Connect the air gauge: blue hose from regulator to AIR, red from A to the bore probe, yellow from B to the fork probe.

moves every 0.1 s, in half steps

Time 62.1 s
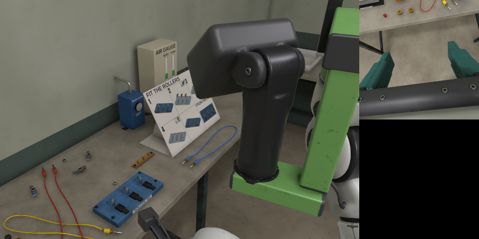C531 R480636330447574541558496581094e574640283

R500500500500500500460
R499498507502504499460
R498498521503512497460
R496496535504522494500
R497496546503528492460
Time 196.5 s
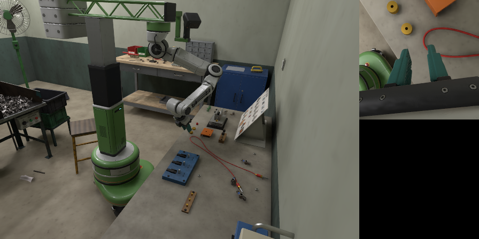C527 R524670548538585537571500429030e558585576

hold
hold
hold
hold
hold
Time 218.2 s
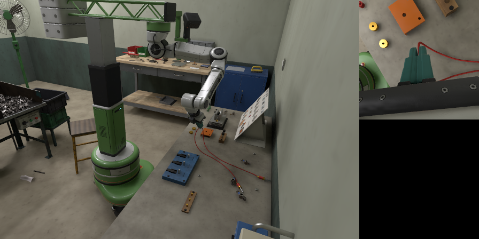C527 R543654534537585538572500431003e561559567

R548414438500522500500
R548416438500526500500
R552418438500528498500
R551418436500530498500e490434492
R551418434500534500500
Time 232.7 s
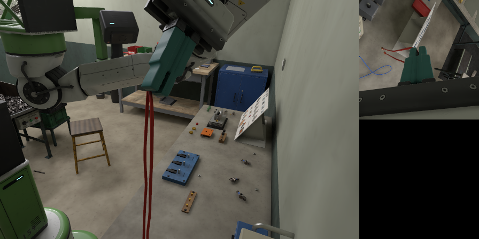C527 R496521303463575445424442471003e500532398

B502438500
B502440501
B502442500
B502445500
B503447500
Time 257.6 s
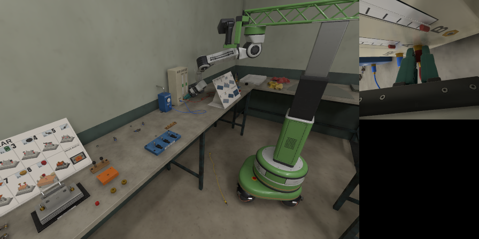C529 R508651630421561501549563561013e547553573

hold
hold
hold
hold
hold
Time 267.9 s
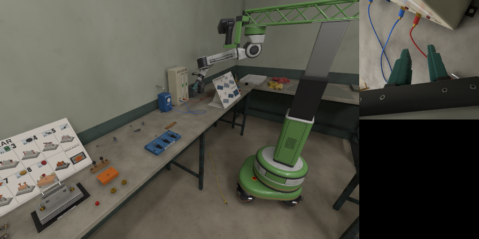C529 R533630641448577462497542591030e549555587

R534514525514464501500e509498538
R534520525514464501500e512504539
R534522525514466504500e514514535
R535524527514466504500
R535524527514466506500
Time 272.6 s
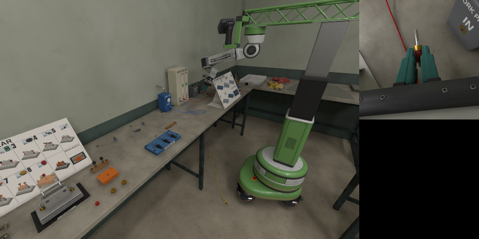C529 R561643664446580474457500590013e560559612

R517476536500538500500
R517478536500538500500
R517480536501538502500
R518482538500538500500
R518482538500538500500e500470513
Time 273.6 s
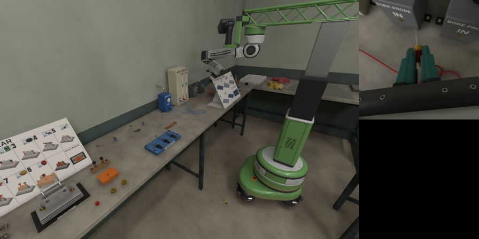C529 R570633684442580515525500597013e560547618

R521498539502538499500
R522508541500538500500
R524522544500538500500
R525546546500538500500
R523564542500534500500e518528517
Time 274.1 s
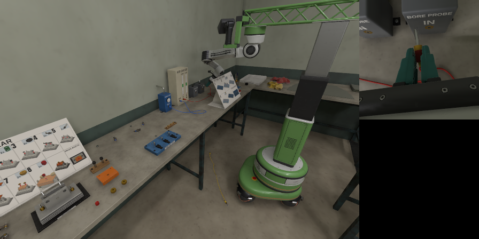C529 R576640695450580533556501583013e562547620

R517564532502524499500
R509550518502512499500
R501528506
R501510502500502500500
hold
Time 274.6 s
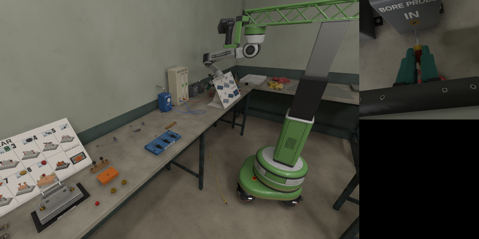C529 R578649699453580538563500578013e565553622

hold
hold
R493504504
R489508508499500498500
R488510511498500496500
R487506509
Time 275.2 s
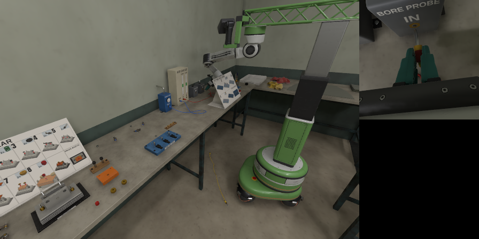C529 R576651700454581537563500578013e565554622

R489502508
R487498509
R486498512
R481498515
R479498516
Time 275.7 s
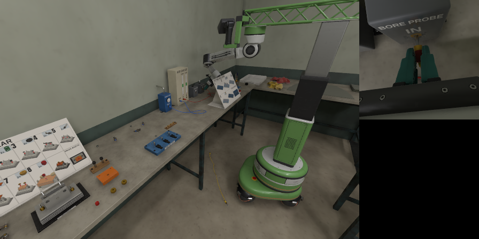C529 R572651703455581537563500578013e566554623

R477498517
R475500520
R473498521
R475498520
R479498516
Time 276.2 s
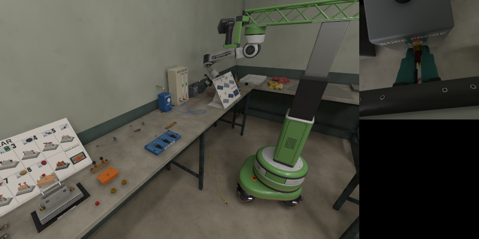C529 R569651706455582536563500578013e566555623

R482496514
hold
R489496508
R495496503
R500496500
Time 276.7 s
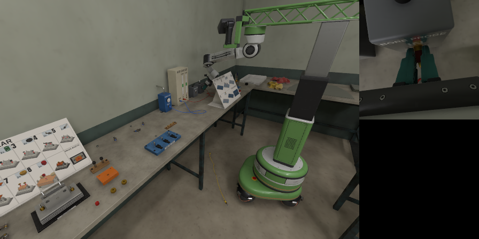C529 R568651706455582536563500578013e566555623

R501496497
R503496496
Re501490506
hold
hold
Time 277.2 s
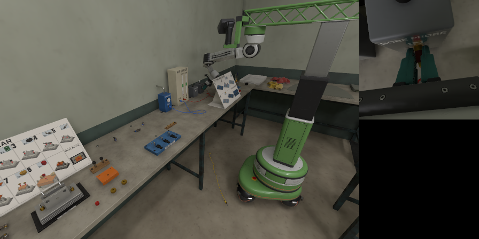C529 R568651706454581537563500578013e566554624

hold
R502498499500500500517
R500498500
hold
R502494499
R510478493500502500500
R518454486500506500500
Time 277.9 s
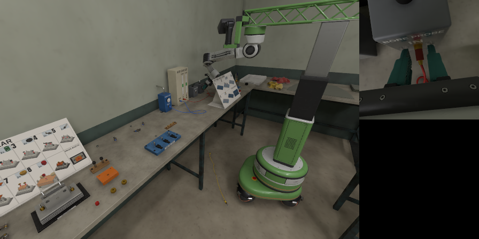C529 R570648705455581538564500577030e566553623

R522424482501516502500
R521400484502526504500
R518388486502534504500
R514388488501538502500
R510392490503540501500e472402452
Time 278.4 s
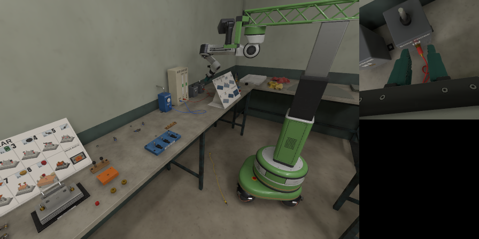C529 R574622701465579550582500557030e557534614

R510398493504538503500e480406454
R508418494503530501500e486432462
R507442496502522499500e491454471
R504468498
R500488500500504500500
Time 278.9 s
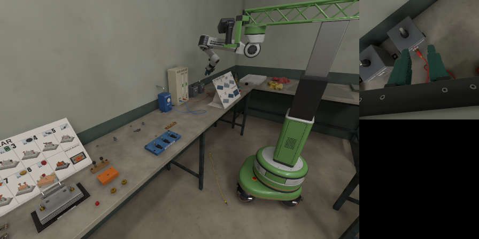C529 R576606700475578558592500540030e554518606

hold
hold
hold
R502502499e500504500
R502512499e500514500
R500526500e500526500
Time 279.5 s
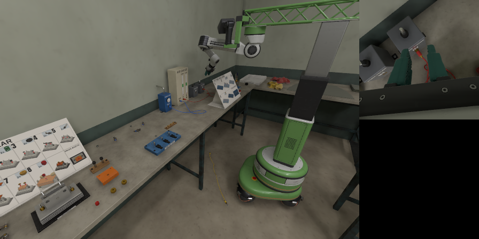C529 R576607700475578558592500540030e554519606

R500540500e501538502
R500550500e501548502
R500550500e501550502
R500546500e500548500
R500546500e500548500
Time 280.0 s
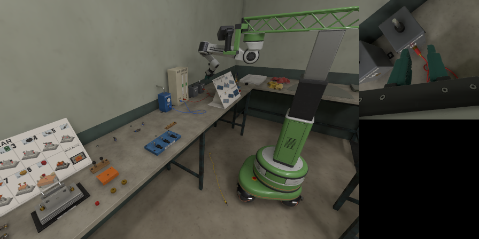C529 R576619700475578558592500540030e554530606

R502548499e500550500
R500548500e500550500
R500546500e500546500
R500544500e500544500
R502542499e500544500
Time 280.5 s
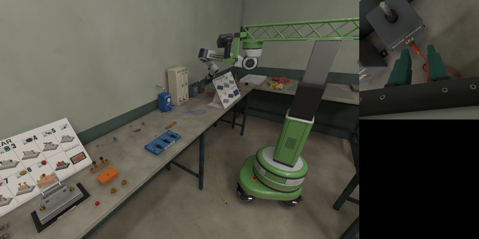C529 R576632700475578558592500540030e554543606

R502540499e500542500
R500536500e500538500
R500526500e502530499
R500514500
hold
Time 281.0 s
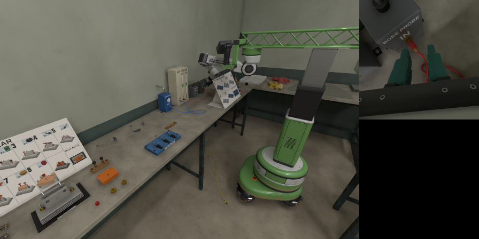C529 R576640700475578558592500540030e554551606

hold
hold
hold
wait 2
B500502500
B500506500
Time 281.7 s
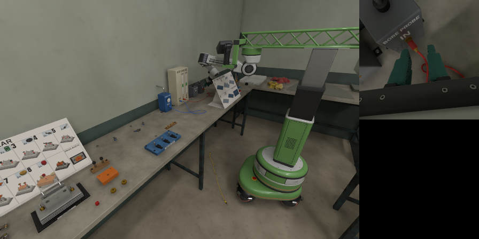C529 R576640700475578558592500540030e553551605

B500511500
B500515500
B500518500
B501522500
B501526500
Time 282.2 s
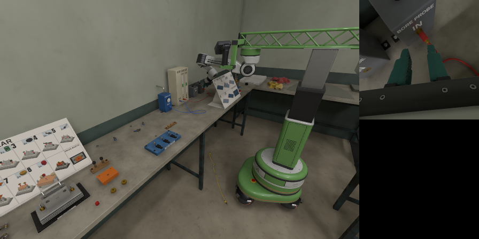C529 R570640693475578558592500540030e548551599

B500529500
B500533500
B500537500
B501540500
B501542500
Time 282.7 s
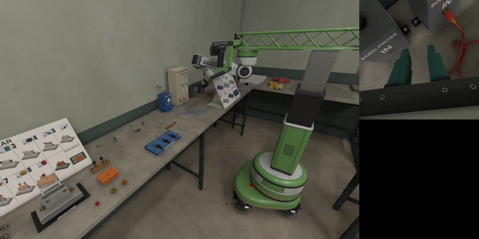C529 R558640678475578558592500540030e536551584

B501546500
B500549500
B500552500
B501554500
B501556500
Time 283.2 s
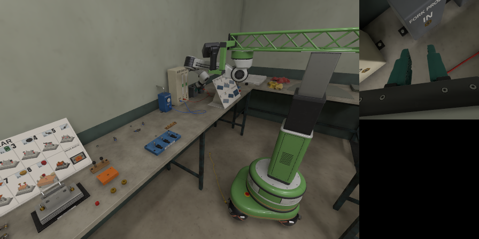C529 R542640657475578558592500540030e519551563

B501559500
B501561500
B501563500
B501564500
B501565500
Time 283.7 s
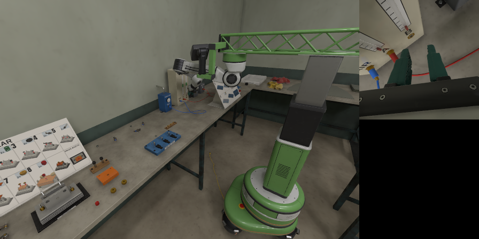C529 R521640631475578558592500540030e499551537

B501566500
B500568500
B500569500
B501569500
B501569500
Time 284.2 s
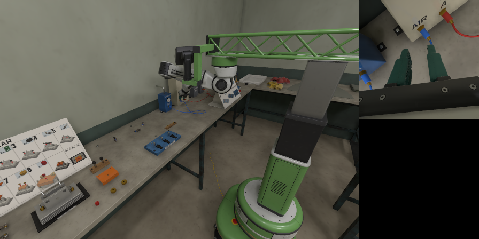C529 R498640602475578558592500540030e476551507

B501569499
B501569500
B501568500
B501568500
B501567500
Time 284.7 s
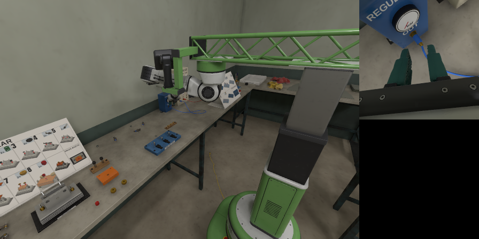C529 R474640573475578558592500540030e452551478

B501566500
B501564500
B501563500
B501562500
B501559500
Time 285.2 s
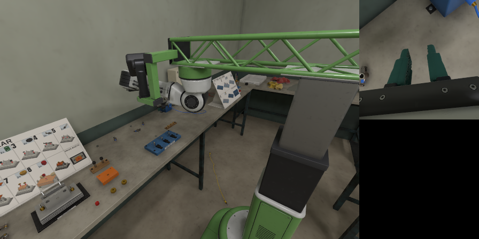C529 R452640545475578558592500540030e430551451

B500557500
B500555500
B501553500
B501550500
B501547500
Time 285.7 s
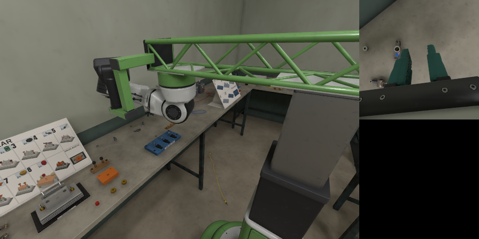C529 R434640522475578558592500540030e412551428

B500544500
B500541500
B501537500
B501534500
B500531500
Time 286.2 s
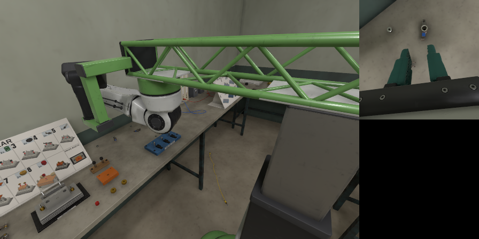C529 R421640505475578558592500540030e398551411

B500527500
B500523500
B500520500
B501516500
B501512500
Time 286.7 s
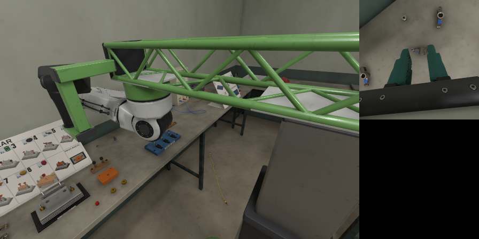C529 R413640496475578558592500540030e391551401

B500508500
hold
hold
R501500502500502500540
R501500502505506502540
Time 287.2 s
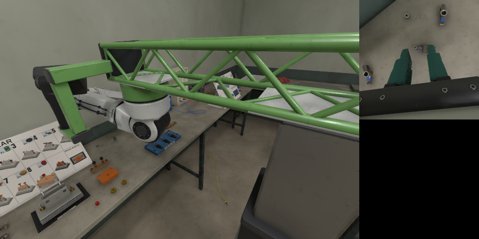C529 R412640494476578558592500539030e390551400

R503504505509512504540
R506506508514520504540
R506508508516524505540
R506510508518526504536
R507514512518524504500
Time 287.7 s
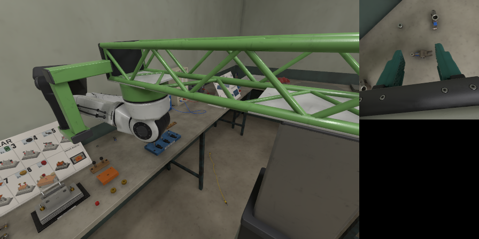C529 R413642496484569570597500523058e387556395

R503524514514518504500
R501532515508512502500
R501524511
hold
hold
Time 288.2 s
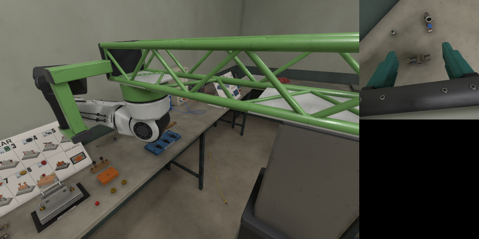C529 R414647499490564576599500513076e386563394

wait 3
R499500498
hold
R499498498
hold
hold
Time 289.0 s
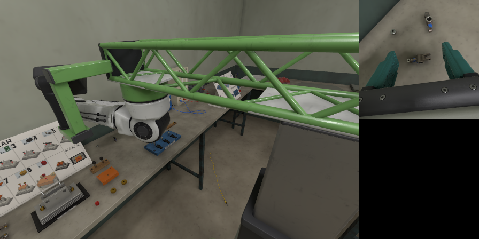C529 R413647499490564576599500514076e386563394

R500500500
R499506503504500500500
R497516506512502501500
R491528509517502502500
R490534512522502504500
